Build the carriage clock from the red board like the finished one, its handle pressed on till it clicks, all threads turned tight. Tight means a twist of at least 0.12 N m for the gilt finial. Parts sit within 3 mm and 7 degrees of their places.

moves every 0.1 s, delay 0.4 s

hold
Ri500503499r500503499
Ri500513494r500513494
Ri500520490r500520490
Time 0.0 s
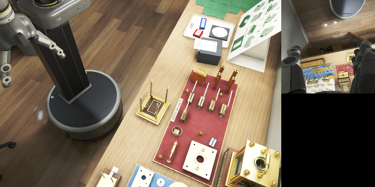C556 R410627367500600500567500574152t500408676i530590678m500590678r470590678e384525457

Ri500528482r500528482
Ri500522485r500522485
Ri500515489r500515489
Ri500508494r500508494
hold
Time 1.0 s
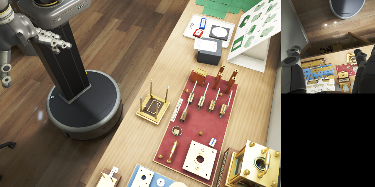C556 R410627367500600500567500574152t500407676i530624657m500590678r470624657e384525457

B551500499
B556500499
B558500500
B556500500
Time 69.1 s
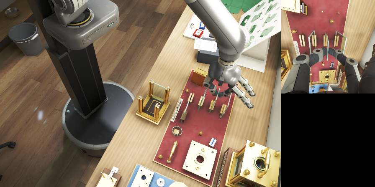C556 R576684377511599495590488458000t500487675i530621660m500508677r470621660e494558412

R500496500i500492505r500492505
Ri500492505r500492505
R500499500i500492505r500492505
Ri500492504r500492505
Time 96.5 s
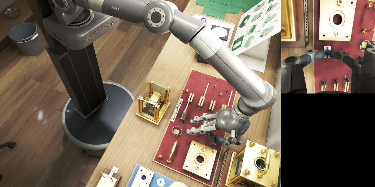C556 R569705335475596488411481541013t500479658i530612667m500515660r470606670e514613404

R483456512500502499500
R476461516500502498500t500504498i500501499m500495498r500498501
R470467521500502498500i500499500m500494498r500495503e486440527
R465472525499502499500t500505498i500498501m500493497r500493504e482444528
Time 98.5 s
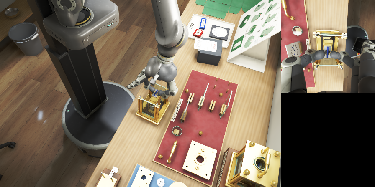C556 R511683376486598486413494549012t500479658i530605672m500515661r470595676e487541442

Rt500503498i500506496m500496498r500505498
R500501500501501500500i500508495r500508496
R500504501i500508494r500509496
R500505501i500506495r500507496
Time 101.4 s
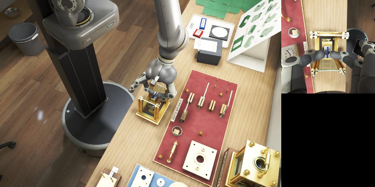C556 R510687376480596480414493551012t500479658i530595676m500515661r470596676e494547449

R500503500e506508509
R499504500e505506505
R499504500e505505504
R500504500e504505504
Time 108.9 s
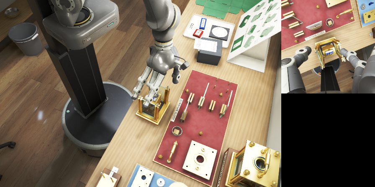C556 R520668373509597477429490431082t500440676i530625657m500545678r470624657e468530441

R513504495501468503500t500512500m500487500
R513504495500467504500t500512500m500494500
R513505495499467504500t500512500m500494500
R512505496499468503500t500512500
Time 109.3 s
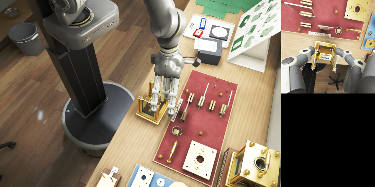C556 R526669370513598486478489403054t500452676i530625657m500529678r470624657e467532429

R512505496499468503500t500512500
R512506495498467503500t500513500
R512507495498468503500t500502500m500497499
R513508496497469502500t500503498i500498502m500493497r500497503
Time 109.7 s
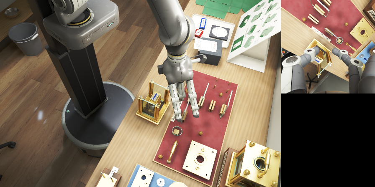C556 R532671369513599492523489403034t500463676i530625657m500521678r470624657e469534423

R513510496497470502500t500502500i500499500m500500499r500501500
R513512496497474501500t500505499m500497499r500499501
R511515496498480500500t500507499i500497502m500495499r500496503
R507516497499489500500t500508498i500495504m500491497r500492507
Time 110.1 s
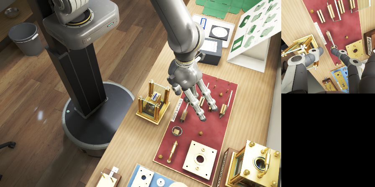C556 R538674367511599495571489431020t500473676i530625657m500517677r470624658e472539415

R504514498499495500500t500501501i500506495m500505502r500504496
R501508500t500499501i500506495r500505496
Rr500505496
Ri500505496r500505496
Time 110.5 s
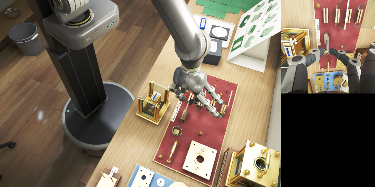C556 R542680365511599495589488455011t500478675i530618663m500513676r470619662e475543410

Rm500501500r500505496
hold
R500503500
R500506500i500502498
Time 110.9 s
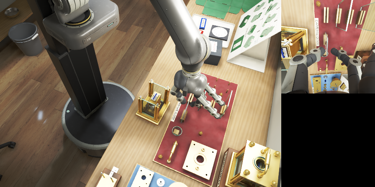C556 R543683365511599495590488458017t500479676i530622659m500519678r470621660e477545408

R500509500
R500511500
R500511500
R500508500
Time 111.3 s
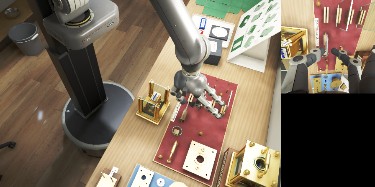C556 R543684365511599495590488458017t500479676i530623658m500519678r470625657e477546408

R500505500
hold
hold
R500500500t500503500i500502498m500496500
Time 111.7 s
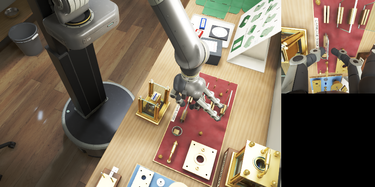C556 R543688365511599495590488458017t500479676i530623659m500519678r470625657e479547406

Rt500504500m500495500
Rt500504500m500495500
Rt500504500m500495500
Rt500504500m500495500
Rt500504500m500495500
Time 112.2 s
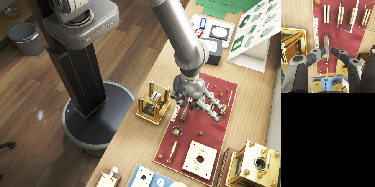C556 R543689365511599495590488458014t500480676i530623659m500518678r470625657e479548406

Rt500504501m500494500
Rt500504501
Rt500503499i500502498m500494498r500499500
Rt500511494i500499500m500482490r500495504
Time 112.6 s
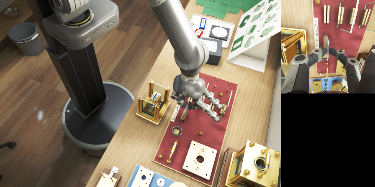C556 R543689365511599495590488458003t500485676i530622659m500511678r470625657e479548406

Rt500518490i500496504m500470482r500493506
Rt500521489i500493506m500467480r500492506
Rt500521489i500493505r500492506
R500497500i500493505r500492506
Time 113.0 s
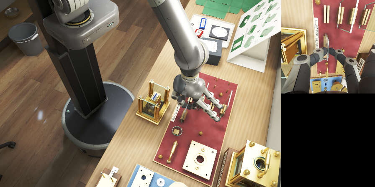C556 R543689365511599495590488458000t500487676i530621660m500509678r470623658e479548406

R500494500i500493505r500492505
R500490500i500493505r500492505
R499487500i500494504r500492505
R499486500i500498501r500492505
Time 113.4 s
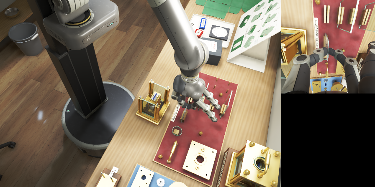C556 R543689365511599495590488458000t500488675i530612667m500508677r470614665e479548406

R500488500i500501499r500492505
R500492500i500500499r500491504
R500496500i500497502r500493503
R500498500i500495503
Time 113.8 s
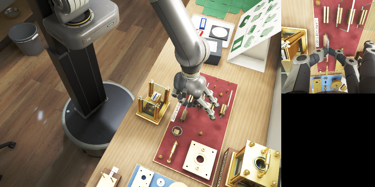C556 R543684365511599495590488458000t500488675i530606672m500508677r470606671e478546407

Ri500494503
Ri500498501
Ri500498501
R500498500i500497501
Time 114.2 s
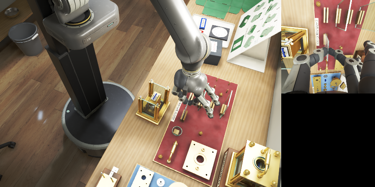C556 R543681365511599495590488458000t500488675i530604672m500508677r470596676e476544409

R500489500i500498501
R499478500
R496465501i500497501
R492456502501501500500i500498501
R486453504
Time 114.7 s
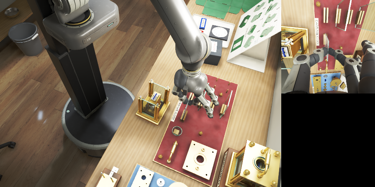C556 R543681365511599495590488458000t500488675i530599675m500508677r470595676e475543409

R480456507501501500500i500498501
R472462511502501499500
R463470513502501499500
R457480515502502500500
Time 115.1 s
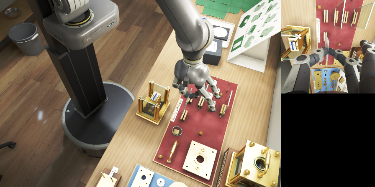C556 R540664365512599495589487457000t500488675i530597676m500508677r470595676e466535416

R454491516
R456504515502501500500
R460515514502501500500
R468529511501502500500
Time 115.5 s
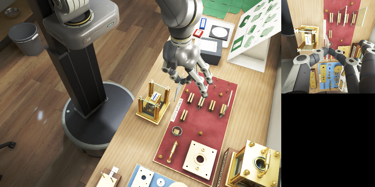C556 R529650370513599496588486455000t500488675i530595676m500508677r470595676e455528424

R478539508501501500500
R487543504501501500500
R493540502
R497531501
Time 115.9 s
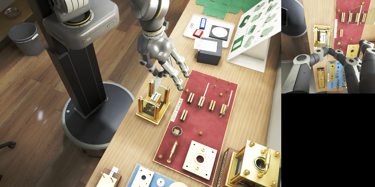C556 R510651376514599498587487453000t500488675i530595677m500508677r470595676e443524433

R499521501
R500510500500500500500
hold
hold
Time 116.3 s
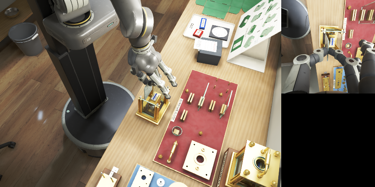C556 R503669379514599499587487452000t500488675i530595677m500508677r470595676e447526426

hold
R500502500
R500505500
R500506500
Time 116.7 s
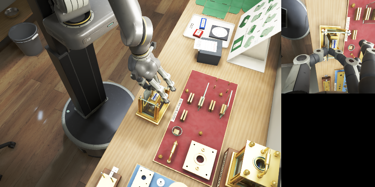C556 R503674379514599499586487451000t500488675i530595677m500508677r470595676e450528422

R501504500
R501502499
R501501499
R501501499
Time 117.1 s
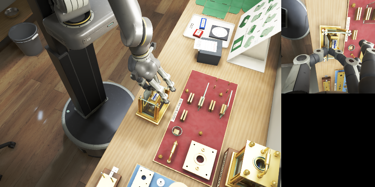C556 R503676379514599499586487451000t500488675i530595677m500508677r470595676e451528421

R501501498
R500501498
R499501498
R500502499499500500500
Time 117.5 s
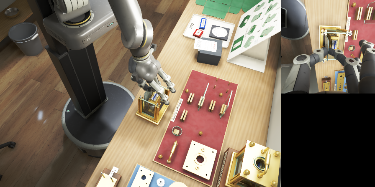C556 R503677379514599499586487451000t500488675i530595677m500508677r470595676e452529420

R501502501
R501502504497500501500
R502501506495501502500
R502500505496501502500
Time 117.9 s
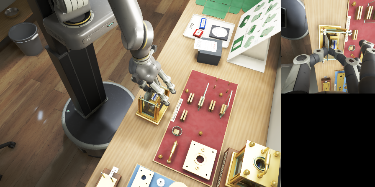C556 R503678378514599499586487451000t500488675i530595677m500508677r470595676e453529419

hold
hold
hold
R500504500
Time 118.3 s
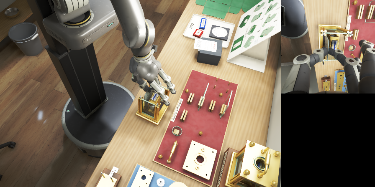C556 R504679380512599494586486451000t500488675i530595677m500508677r470595676e455529422

R500508500
R500511500
R500511500
R500510501
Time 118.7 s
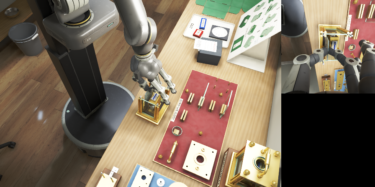C556 R504679379512599493586486451000t500488675i530595677m500508677r470595676e456529422

R500508500
R499506500
R500503500
R500501500
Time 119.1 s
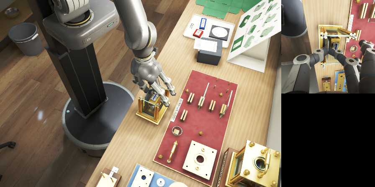C556 R504683380512599494586487451000t500488675i530595677m500508677r470595676e458531420

hold
hold
Rt500511495m500483492
Rt500500501m500499500
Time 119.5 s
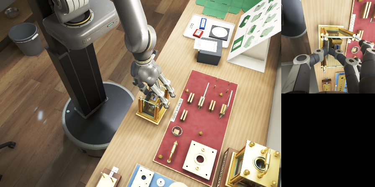C556 R504686380512599494586487451000t500488675i530595677m500508677r470595676e459532418

R500500500t500498500m500501500
Rt500497500m500502500
Rt500496499m500503499
Rt500495500i500508496m500506500r500508496
Rt500494500i500517491m500507500r500519490
Rt500498501i500521487r500520488
Ri500519487m500506501r500518488
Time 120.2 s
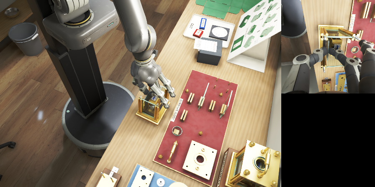C556 R504686380512599493586487451001t500486675i530595677m500510678r470595676e459532418

Ri500513489m500505501r500513490
R501494500t500498500i500509492m500507501r500509493
R500483500m500507501
R504475499i500504497r500503498
